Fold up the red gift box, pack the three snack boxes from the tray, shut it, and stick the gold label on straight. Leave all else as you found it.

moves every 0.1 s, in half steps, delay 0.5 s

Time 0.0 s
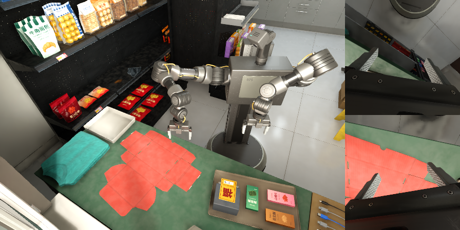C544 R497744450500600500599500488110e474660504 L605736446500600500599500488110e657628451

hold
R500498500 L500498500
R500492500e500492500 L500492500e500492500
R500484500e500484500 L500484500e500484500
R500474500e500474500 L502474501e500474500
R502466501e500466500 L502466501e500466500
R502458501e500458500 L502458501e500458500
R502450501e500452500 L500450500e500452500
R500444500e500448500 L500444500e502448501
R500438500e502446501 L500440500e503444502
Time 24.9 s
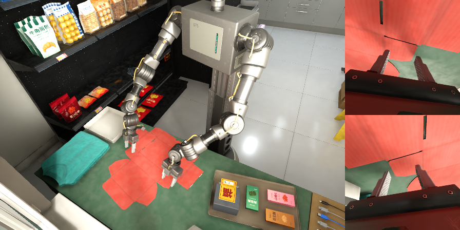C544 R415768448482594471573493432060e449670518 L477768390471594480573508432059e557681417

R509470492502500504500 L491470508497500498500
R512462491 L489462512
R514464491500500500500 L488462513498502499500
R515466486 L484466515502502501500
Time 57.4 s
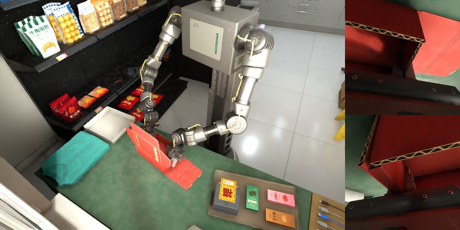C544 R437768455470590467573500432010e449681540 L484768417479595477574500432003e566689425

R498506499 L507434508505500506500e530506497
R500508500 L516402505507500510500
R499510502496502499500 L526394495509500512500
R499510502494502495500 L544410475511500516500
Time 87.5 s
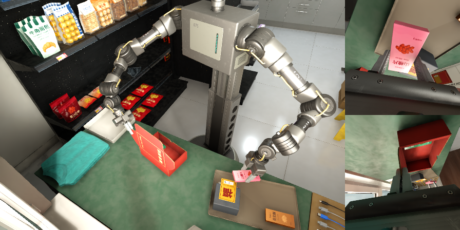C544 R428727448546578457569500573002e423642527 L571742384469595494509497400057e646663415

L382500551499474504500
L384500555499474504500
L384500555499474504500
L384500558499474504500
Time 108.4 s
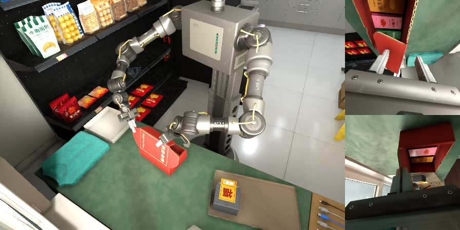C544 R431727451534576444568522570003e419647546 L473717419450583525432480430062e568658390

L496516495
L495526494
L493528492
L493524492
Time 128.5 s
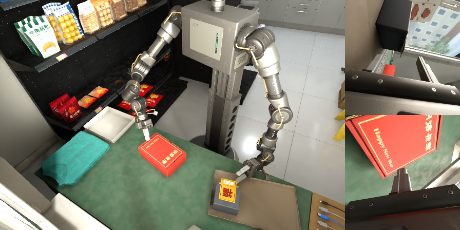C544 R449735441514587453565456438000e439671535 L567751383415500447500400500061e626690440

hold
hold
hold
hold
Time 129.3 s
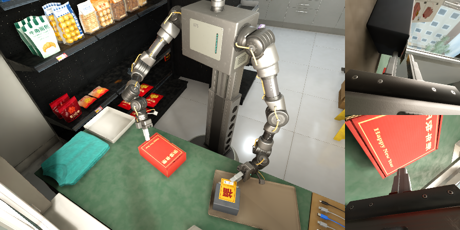C544 R449735441514587453565456438000e439671535 L559751378415500447500400500022e622691437

hold
L500502500
L496496502
L481470508504504498500
L467442520508508496500
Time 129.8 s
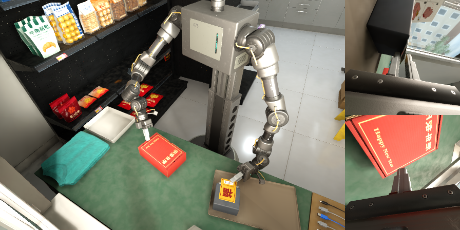C544 R449735441514587453565456438000e439671535 L559751378415500447500400500002e622691437

L447428538513514492500e574414401
L430436557516516489500e547422410
L412446567517518490500
L404454571517520490500
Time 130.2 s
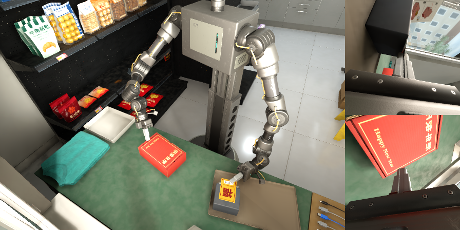C544 R449735441514587453565456438000e439671535 L559750378416500447500400500000e625689435

L400460573516520492500
L400468573514518491500
L398478573514516491500
L398488573513516492500
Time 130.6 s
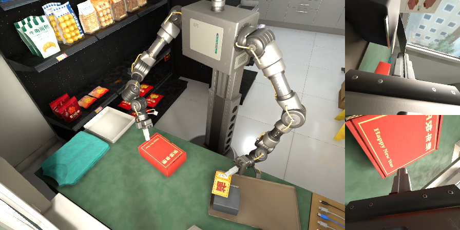C544 R449735441514587453565456438000e439671535 L548739385412508454495400492000e635675419

L395496574513516492500e444524491
L395500574513514492500e439530494
L395500574513514492500e431532498
L396500575512514494500e431534506
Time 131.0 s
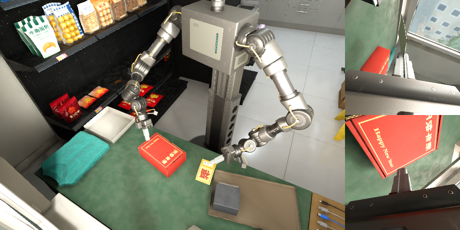C544 R449735441514587453565456438000e439671535 L530732399408517465488402483000e632672413

L398500573512514494500e427532508
L396500575513512492500e420532510
L396500575512512491500
L399500574512512491500
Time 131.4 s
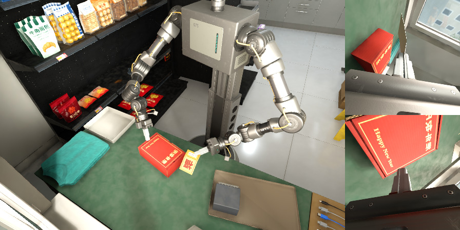C544 R449735441514587453565456438000e439671535 L511731412406525475481405476000e621678412

L410508567510512493500
L423514560509510494500
L446526545508508496500
L469538532
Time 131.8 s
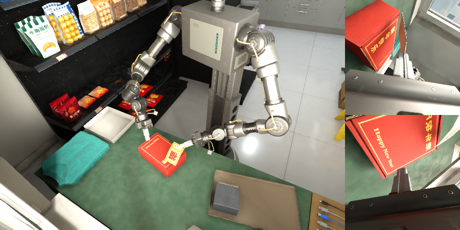C544 R449735441514587453565456438000e439671535 L491731426406530485475408470000e606684414

L488548519
L500554513500502500500
L507544508
L505526504
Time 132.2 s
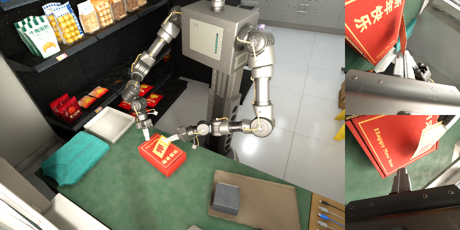C544 R449735441514587453565456438000e439671535 L475733439406535494469411467000e593688418

hold
hold
hold
hold
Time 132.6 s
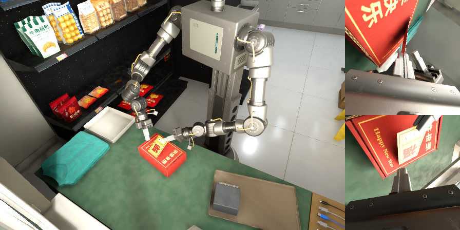C544 R449735441514587453565456438000e439671535 L472742442406535496468412466000e590691423

R502504494
R516524465
R532546434
R540558423
R532558434 L501500498
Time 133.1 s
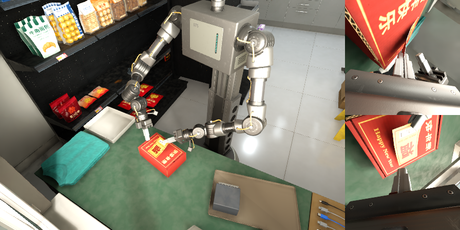C544 R449735441514587453565456438000e439671535 L473744443406535496468412466000e590691424

R519552462
R506542485
R500526500
hold
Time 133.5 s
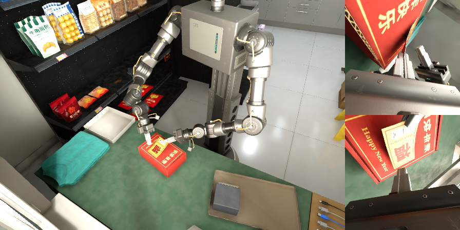C544 R454742432515587453565456438000e445671526 L473744443407535496468412466000e590691424

hold
hold
L500500503501500498512
hold
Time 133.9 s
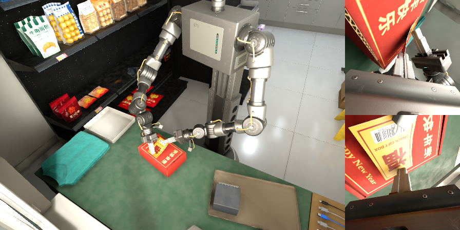C544 R456750427515587453565456439000e451672519 L473744442407535496468412466000e590691424

hold
hold
L505498504
L520494500e517494488
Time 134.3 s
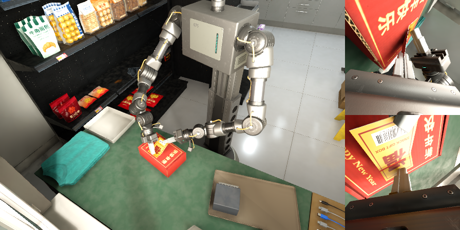C544 R456750427515587453565456439000e451672519 L473744442407536496468412466000e589691424

L540490500e533490482
L556482499
L563476502
L572460501
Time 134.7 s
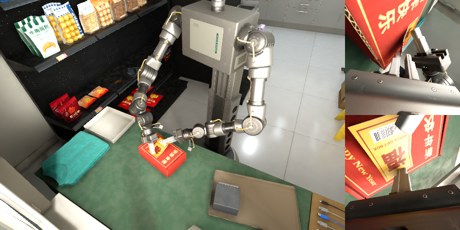C544 R456750427515587453565456439000e451672519 L473744443407536496468412466012e590691424

R500502500 L579448504
R505494506 L569446502
R512488514 L552454501
R519498522 L527472500
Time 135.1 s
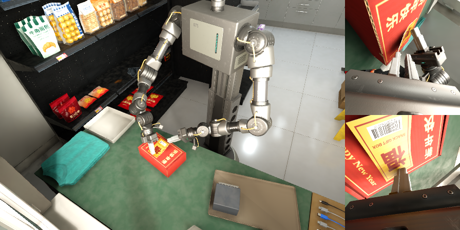C544 R456750427515587453565456439000e451672519 L483740443407536496467412466012e598689420

R520510523e496512522 L512486501
R520506523e496510522 L509486502
R517492518 L514480501
R520498520 L514482501
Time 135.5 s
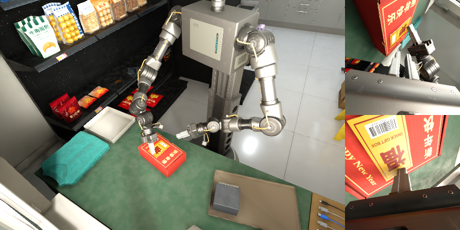C544 R457749428514587453565456438000e450673521 L495731443407536496467412466012e610685416

R520510523
R522504524
R517490520
R519498522
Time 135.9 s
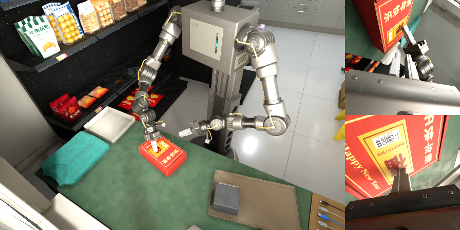C544 R461749432514587453565456438000e449675526 L497728443407536496467412466012e613683415

R522510521
R522506521
R520492520
R520498523
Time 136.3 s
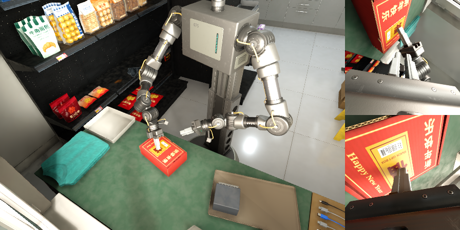C544 R465749436514587453565456438000e449678530 L498727444407536496467412466012e614682415

R519510522
R515516516
hold
hold
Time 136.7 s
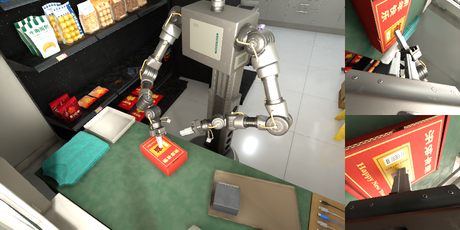C544 R469749440514587453565456438000e450680534 L498727444407536496468412466012e614682415

hold
R492468511503498500540 L508496493500500500540
R482432524503498500540e464478515 L515490486500500500540
R463412542500500500540e446472535 L519486482499500502540
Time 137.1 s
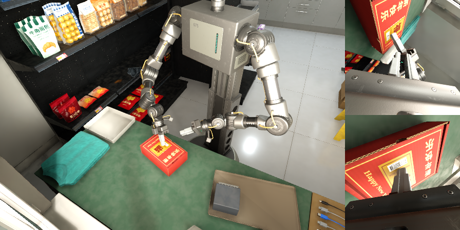C544 R471750442514587453565456438000e451682538 L498727444407536496468412466012e614682415

R453422562500500500540 L519486482499500502538
R442434577500500500540 L519486484
R441440576500500500533 L518486483
R460462553 L513490490
hold
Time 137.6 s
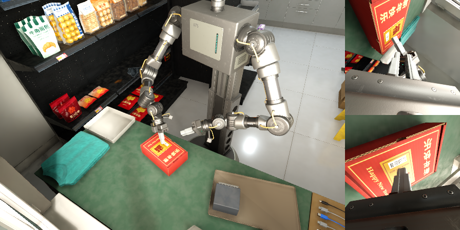C544 R469743445514587453566456439006e446679541 L500726442407536496467412466029e616681413

L501500498
hold
hold
R525524476500502500460
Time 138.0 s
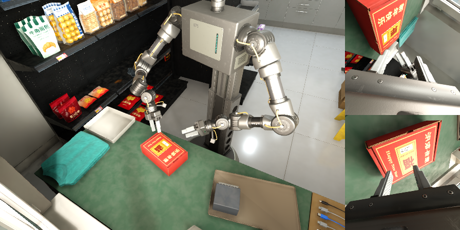C544 R458730459514587453566456438060e437674552 L504723439407535496468412466060e619678411

R550550453500502500460
R571568436500504500460
R569566434500504500460
R558562446500504500500
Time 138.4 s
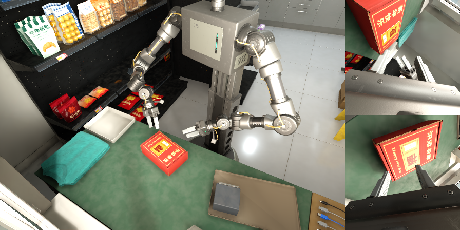C544 R458730460514587453566456438060e437674553 L504723438407535496468412466060e619678411

R542556461
R519548482e525510484
R508540493e514506495
R501524498e504502501
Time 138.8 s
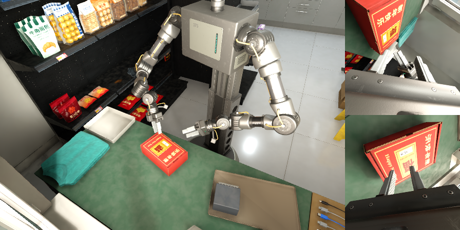C544 R469740450514587453564456437012e446680544 L504723438407535496468412466060e619678411

hold
hold
hold
R498464506500502500540
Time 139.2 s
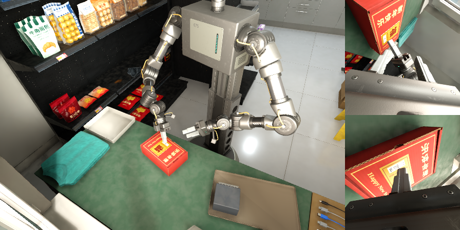C544 R474750445513587453564456436000e452683540 L504723439407535496468412466060e619677411

R490426513500502500540
R468406533500500500540
R448422556500500500540
R432438577500500500540e438466563
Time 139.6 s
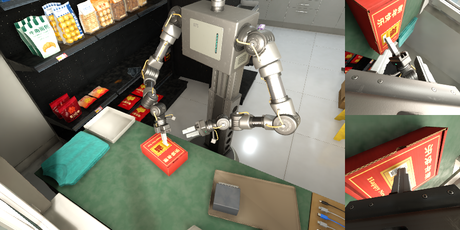C544 R474750445513587453564456437000e452683540 L504723439407535496468412466060e619678411

R431448578500500500527e441464568
R450464557e460472547
hold
hold
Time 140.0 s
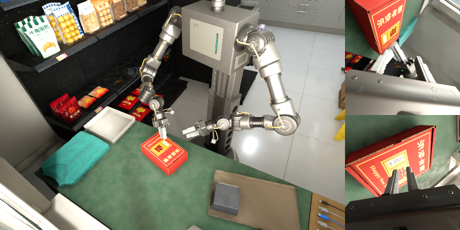C544 R470737450513587453563456436033e446680544 L504723438407535496468412466060e619678411

hold
hold
hold
hold
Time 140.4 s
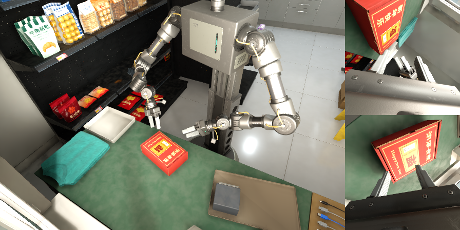C544 R460730461513587452563456436060e438675554 L504723439407535496468411466060e619677411

hold
hold
hold
hold
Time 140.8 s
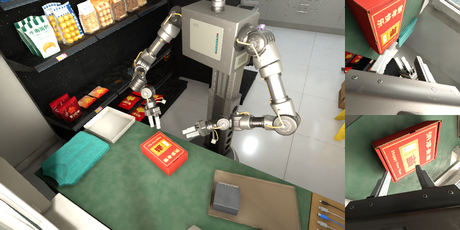C544 R460730461513587453563456436060e438675554 L504723439407535496468412466060e619678411

hold
hold
hold
hold
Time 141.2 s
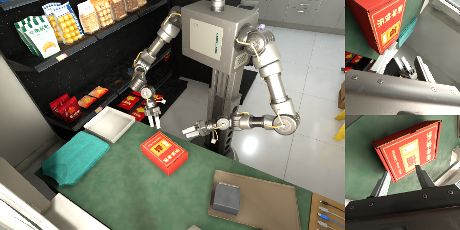C544 R460730461513587453563456436060e438675554 L504723438407535496468412466060e619678411

hold
hold
hold
hold
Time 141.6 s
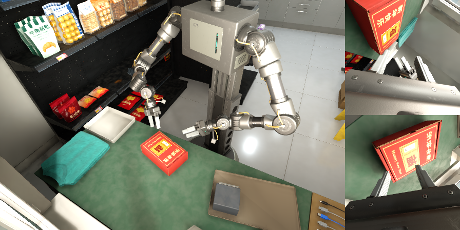C544 R460730461513587453563456436060e438675554 L504723439407535496468412466060e619678411

hold
hold
hold
hold
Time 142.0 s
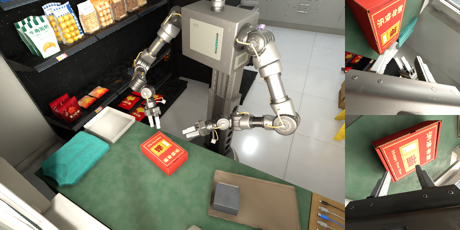C544 R460730461513587453563456436060e438675554 L504723439407535496468412466060e619678411

done
